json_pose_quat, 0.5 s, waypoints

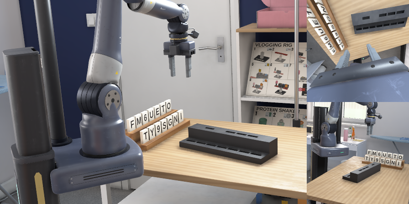R 426 200 1097, 0 0 -100, 60 -80 0, 56. Base. Camera -296 -1511 1472, 32 91 -25, 93 -35 -7
{"arm": {"position": [0.426, 0.200, 1.097], "rotation": [0.001, 0.949, 0.314, -0.002], "gripper": 0.056}, "base": [0.000, 0.000, 0.000]}

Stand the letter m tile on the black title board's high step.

{"arm": {"position": [0.456, 0.208, 1.072], "rotation": [0.001, 0.897, 0.443, -0.001], "gripper": 0.025}}
